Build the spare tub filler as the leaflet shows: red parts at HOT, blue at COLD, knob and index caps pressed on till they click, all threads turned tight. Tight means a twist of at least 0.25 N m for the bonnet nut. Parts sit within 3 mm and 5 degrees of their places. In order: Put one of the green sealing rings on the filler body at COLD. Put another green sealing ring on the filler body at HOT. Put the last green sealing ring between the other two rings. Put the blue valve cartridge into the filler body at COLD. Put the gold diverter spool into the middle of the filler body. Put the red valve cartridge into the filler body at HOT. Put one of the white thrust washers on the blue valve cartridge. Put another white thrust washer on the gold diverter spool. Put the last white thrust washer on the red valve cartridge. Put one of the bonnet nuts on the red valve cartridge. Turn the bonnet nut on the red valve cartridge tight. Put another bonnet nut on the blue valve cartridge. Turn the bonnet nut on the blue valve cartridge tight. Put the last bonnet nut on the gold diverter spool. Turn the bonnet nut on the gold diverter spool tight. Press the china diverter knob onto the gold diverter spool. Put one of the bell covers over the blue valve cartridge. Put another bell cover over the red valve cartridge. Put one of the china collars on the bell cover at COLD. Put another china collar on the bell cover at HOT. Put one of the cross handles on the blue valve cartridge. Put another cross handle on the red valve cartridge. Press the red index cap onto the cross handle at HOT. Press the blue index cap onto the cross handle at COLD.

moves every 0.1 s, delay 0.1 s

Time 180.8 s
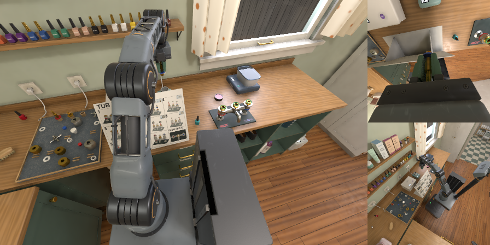C552 R478600406500600499596500528014e468556322 E405552

B428500500
B429500500
B432500500
B436500501
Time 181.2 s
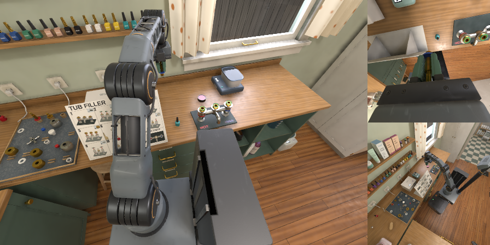C552 R478600406500600499596500528014e472556322 E405552

B440500501
B444500500
B450500500
B457500500
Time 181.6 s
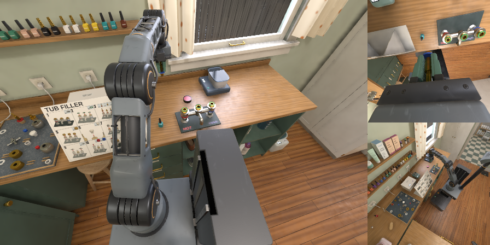C552 R478600406500600499596500528014e472556322 E405552

B463500500
B470500500
B478500500
B486500500
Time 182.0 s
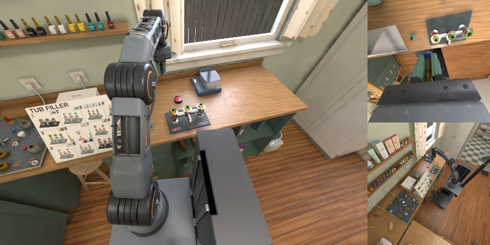C552 R478600406500600499596500528014e471556322 E405552

B493500500
hold
hold
R506506500
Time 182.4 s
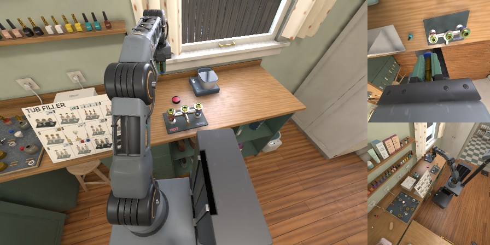C552 R478600406500600499596500528014e472556322 E405552

R516513500
R527524500
R535533499
R541540500
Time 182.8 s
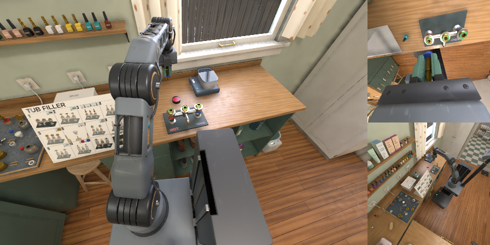C552 R486608406500600499596500528014e475556322 E405552

R544543500
R544544500
R544544500
R544544499
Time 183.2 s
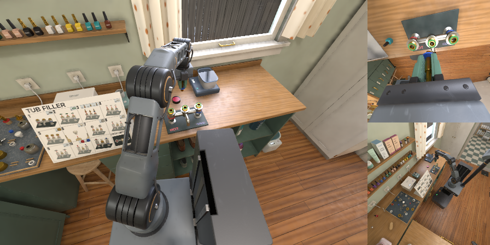C552 R504627406500600499596501528014e482560325 E405552

R543542499
R537535499500499500500
R530528498
R520519499
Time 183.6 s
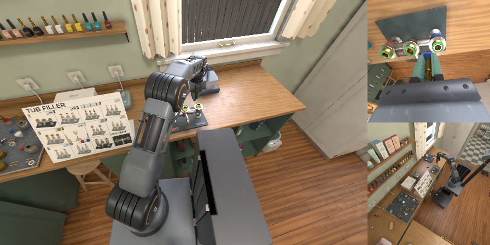C552 R520642405499600499596501528014e491568329 E405552

R512512499
R506506499
hold
hold
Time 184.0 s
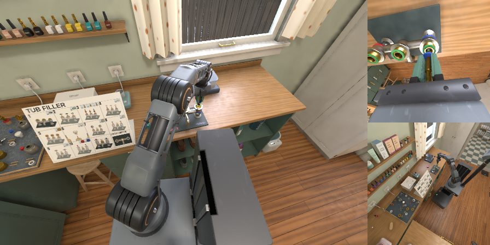C552 R526648405500600499596501528014e495572331 E405552

hold
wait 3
R501502500
R501505501
R501506501
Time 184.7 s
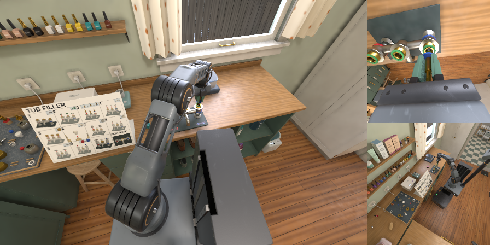C552 R526649405500600499596501528014e495572331 E405552

R500505500
R500504499
R500504500
hold
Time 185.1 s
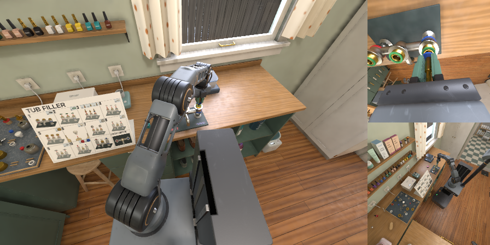C552 R526651405500600499596501528014e495573331 E405552

hold
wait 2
R500500500
R500502500
R500506499
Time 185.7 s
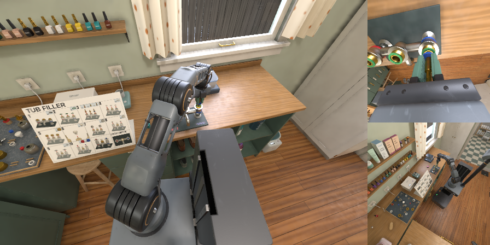C552 R526652405500600499596501528014e495573332 E405552

R500508500
R500508500
R500506500
hold
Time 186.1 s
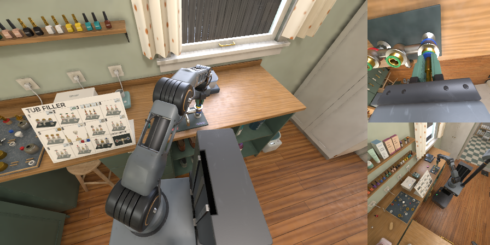C552 R526655405500600499596501528014e495575332 E405552

hold
R500502500500500500511
hold
hold
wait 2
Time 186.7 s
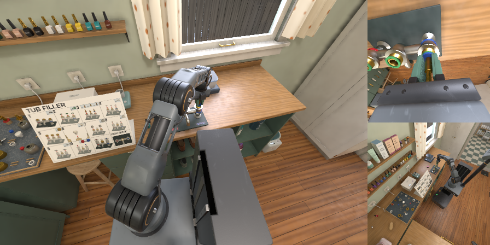C552 R526655405500600499596500528021e496575332 E405552

R499499499
hold
hold
hold
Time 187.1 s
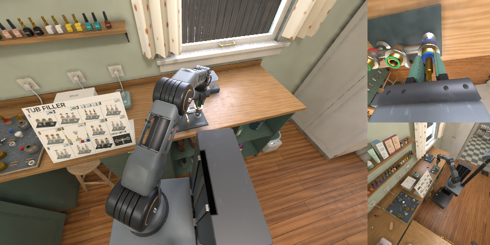C552 R526655405500600499596500528025e495575332 E405552

R500491500
R500480500
R500468500
R498462500500501500503
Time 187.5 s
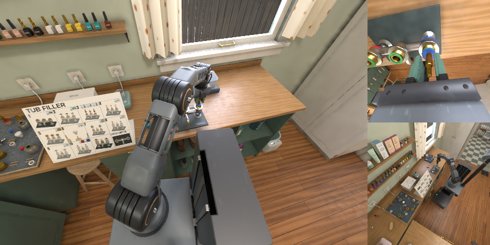C552 R526650405500600500596500528025e495573331 E405552

R485463501
R469466502501500501500
R457468502502500501500
R451467502503500501500
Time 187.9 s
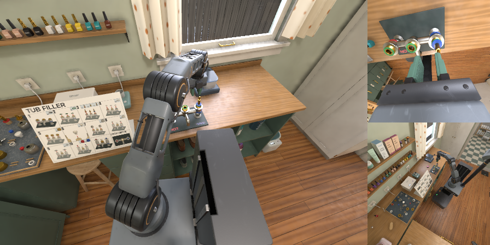C552 R518634406499600501596501528028e491566328 E405552

R449466502503500501500
R448466502503500501500
R448466502503501501500
R451468502503501501500
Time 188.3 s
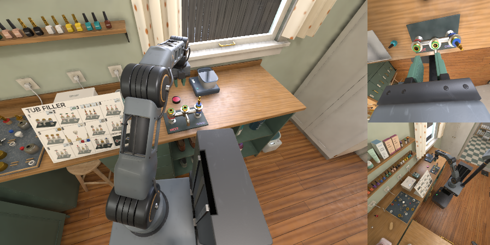C552 R496620407498600506596500528028e481557322 E405552

R459473502503500501500
R467478502502500501500
R476485501501500501500
R485490501501500501500
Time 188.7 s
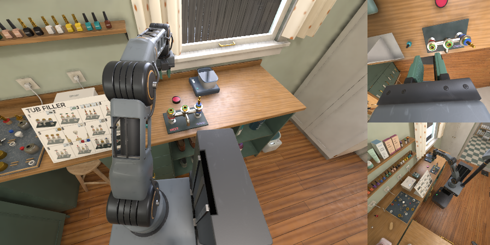C552 R479609408498600509596500527028e474553319 E405552

R493495500
hold
hold
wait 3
B503500500
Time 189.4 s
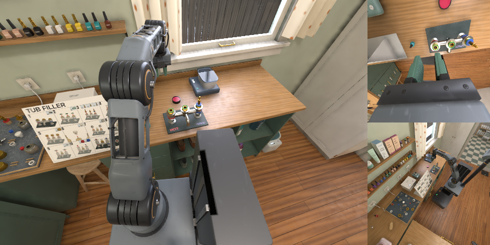C552 R476607408497599510596500527028e472553318 E405552

B510500500
B519500500
B527500500
B535500499
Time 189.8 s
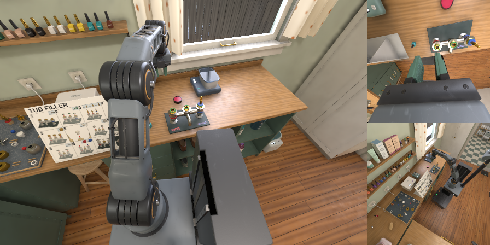C552 R476607408497599510596501527028e472553318 E405552

B542500499
B548500499
B554500499
B559500499
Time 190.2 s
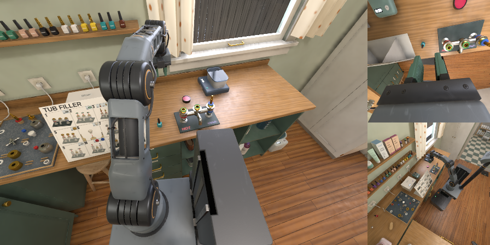C552 R476607408497599510596500527028e472553318 E405552

B564500499
B567500499
B570500498
B572500498
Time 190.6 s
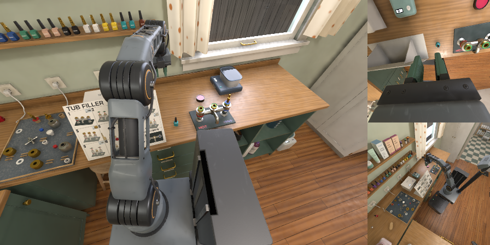C552 R476607408497599510596500527028e472553318 E405552

B573500498
B572500499
B571500499
B570500499
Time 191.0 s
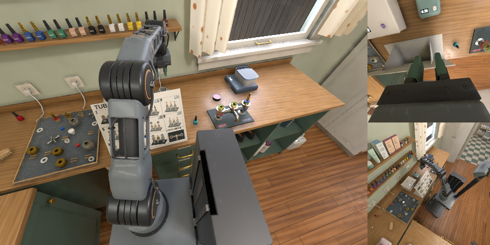C552 R476607408497599510596500527028e469553318 E405552

B568500498
B564500498
B559500499
B554500499
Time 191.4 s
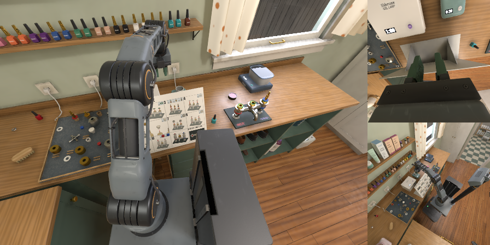C552 R476607408497599510596500527028e473553318 E405552

B548500499
B542500499
B535500500
B528500500
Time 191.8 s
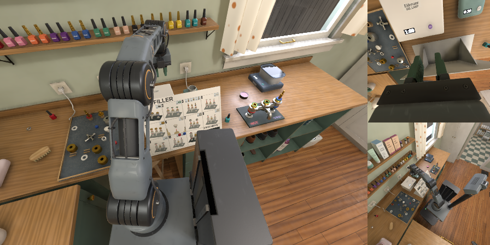C552 R477607408497599510596500527028e473553318 E405552

B519500500
B511500500
hold
hold
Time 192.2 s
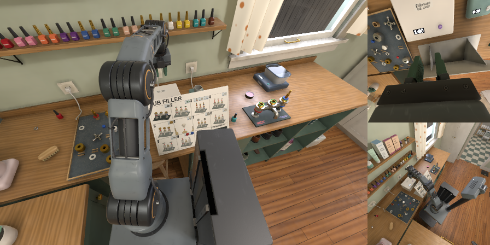C552 R476607408497599510596500527028e473553318 E405552

R492504499
R481509497
R466516495
R456522494501500500500
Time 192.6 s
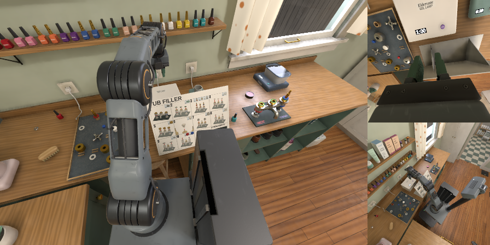C552 R473609407497599510596500527028e471552318 E405552

R449527493
R445530494501499500500
R444531495501499501500
R444532496501499501500
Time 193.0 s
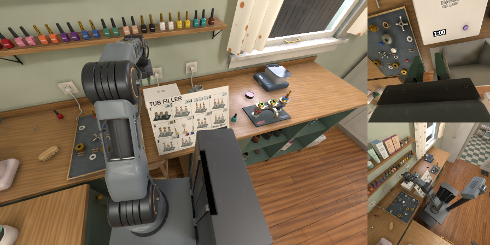C552 R452620405497599511596500527028e463552317 E405552

R445533497
R446534499502499501500
R445534500
R445533499
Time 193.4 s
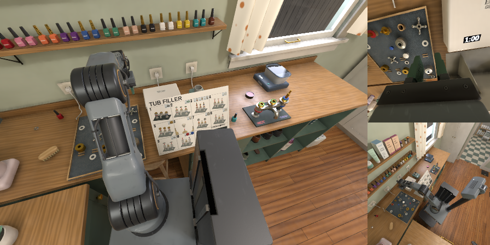C552 R428634404497599512596500528028e453557321 E405552

R445534499501500501500
R445534499502499501500
R446533500
R449532500
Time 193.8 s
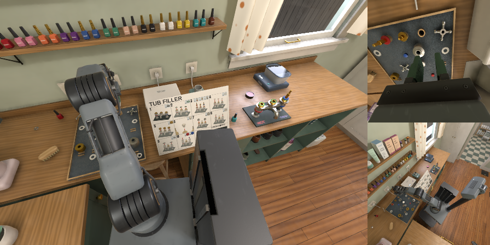C552 R405649403496599514596500529028e441567326 E405552

R458531500501500501500
R468528500
R481521500
R491515501
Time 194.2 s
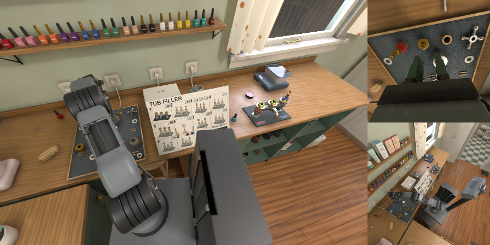C552 R386662403495599515596500529028e431581329 E405552

R497508500501499500500
hold
hold
hold
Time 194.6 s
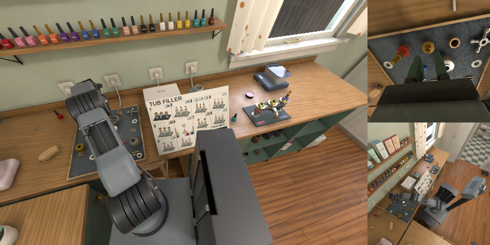C552 R384666403495599516595500530028e429584330 E405552

hold
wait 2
R498506505
R497513509
R497517508
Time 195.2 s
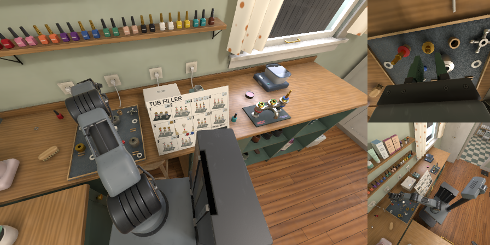C552 R384667404495599516595500530028e429585331 E405552

R499517504500501501500
R500516501
R500513500500500500500
R499507500
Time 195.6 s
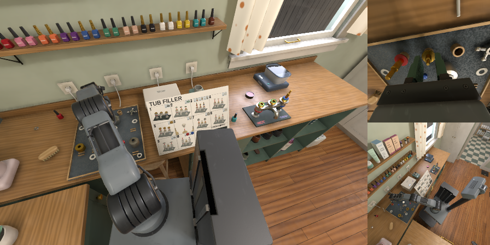C552 R383674406495599516596500529028e428592333 E405552

hold
hold
R500500500500500500472
hold
hold
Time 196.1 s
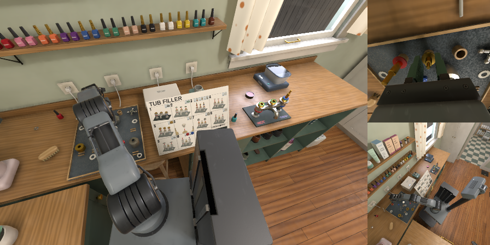C552 R383676406495599516596500530028e428593333 E405552

hold
hold
hold
hold
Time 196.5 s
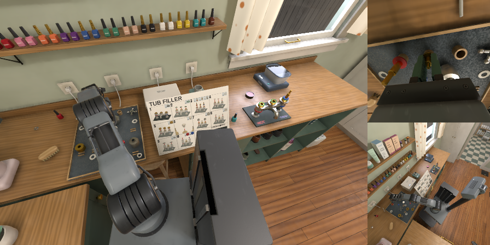C552 R383676406495599516596500530014e428594333 E405552

hold
R500491500
R503481501
R515472504
R529468509
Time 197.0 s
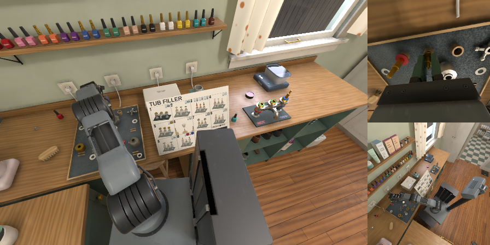C552 R384671406495599515595501530014e429591332 E405552

R542466513
R549466514
R551465514500501500500
R550465514
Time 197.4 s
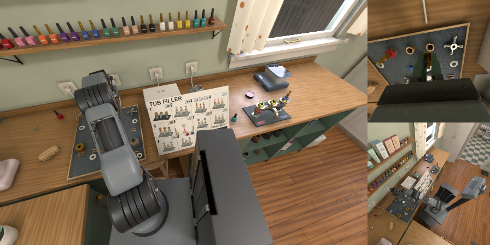C552 R402657412495599516596500530014e437579332 E405552

R550465515
R551465515
R551465516
R550465515
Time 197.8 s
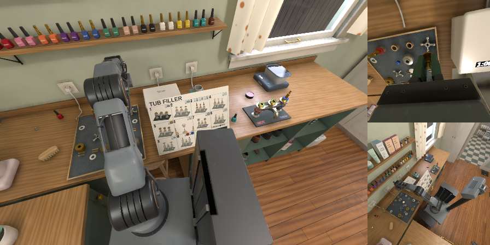C552 R424642418494599516596501529014e449571332 E405552

R550466514
R548467514
R542472512
R533478510
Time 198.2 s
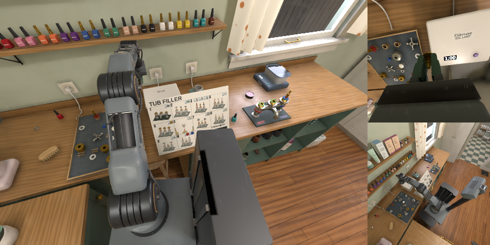C552 R445627424494599516596501529014e458568332 E405552

R523485507
R515490504
R507495502
hold
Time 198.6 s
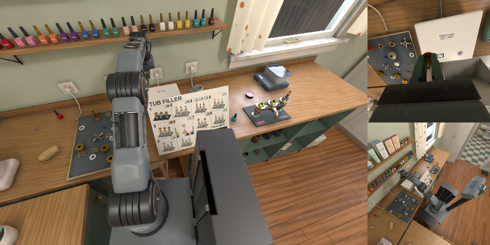C552 R454622426495599516596501529014e463570334 E405552

hold
hold
B498500500
B492500500
B482500500
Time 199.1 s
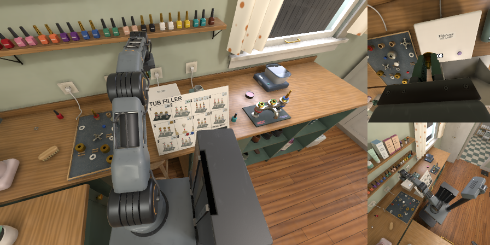C552 R454622427495599516596500529014e464570334 E405552

B471500501
R502499500 B462500502
B454500502
B446500502
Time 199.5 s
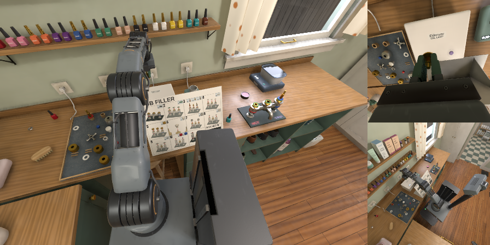C552 R454622427495599516596500529014e464570334 E405552

B441500503
B436500503
B433500504
B430500503
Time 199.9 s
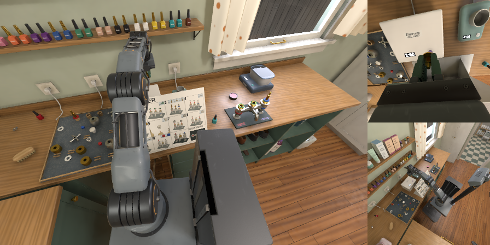C552 R454622427495599516596501529014e464570334 E405552

B430500504
B431500503
B434500503
B438500503
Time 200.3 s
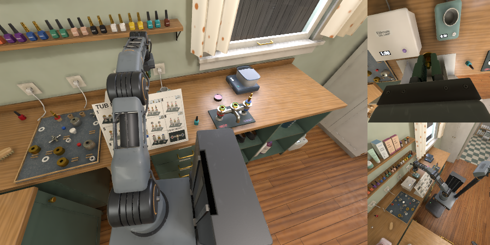C552 R454621427495599516596501529014e463570334 E405552

B444500503
B450500503
B458500502
B467500501
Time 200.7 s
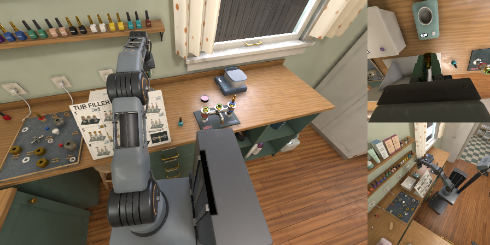C552 R454621427495599516596501529014e463570334 E405552

B477500501
B486500500
hold
hold
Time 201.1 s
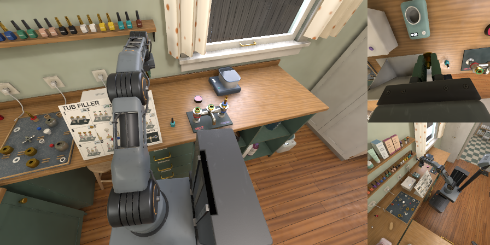C552 R454621427495599516596501529014e463570334 E405552

hold
hold
hold
hold
